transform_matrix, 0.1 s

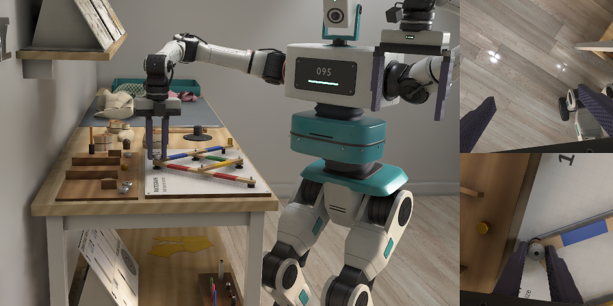R 499 -329 54, 0 0 -100, -85 52 0, 29. L 426 370 273, 0 0 -100, 0 -100 0, 128. Base. Camera 1542 821 452, -74 -62 -24, -65 76 3
right matrix: -0.524 -0.852 0.002 0.499 -0.852 0.524 0.000 -0.329 -0.002 -0.002 -1.000 0.054; gripper: 0.029
left matrix: 1.000 0.002 0.001 0.426 0.002 -1.000 0.000 0.370 0.001 0.000 -1.000 0.273; gripper: 0.128
base: 0.000 0.000 0.000

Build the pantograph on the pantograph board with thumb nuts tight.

right matrix: -0.530 -0.848 0.002 0.499 -0.848 0.530 0.001 -0.329 -0.002 -0.001 -1.000 0.054; gripper: 0.037
